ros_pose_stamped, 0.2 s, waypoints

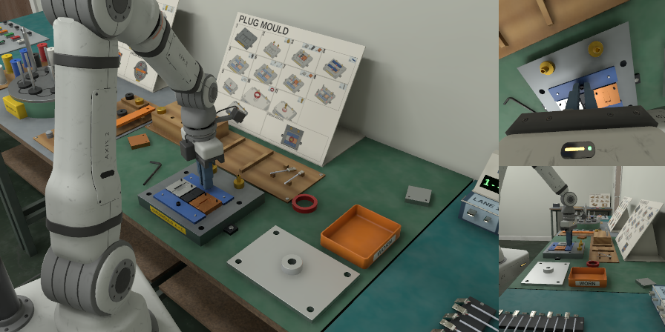R 381 234 52, 0 0 -100, -3 -100 0, 9. Camera -23 -626 729, 43 71 -56, 84 -54 -4
pose: {position: {x: 0.3809, y: 0.2339, z: 0.0516}, orientation: {x: -1.000, y: 0.016, z: -0.001, w: 0.001}}
gripper: {position: 0.0087}

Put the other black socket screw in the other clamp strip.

pose: {position: {x: 0.3809, y: 0.2338, z: 0.0504}, orientation: {x: -0.969, y: 0.249, z: -0.001, w: 0.000}}
gripper: {position: 0.0004}
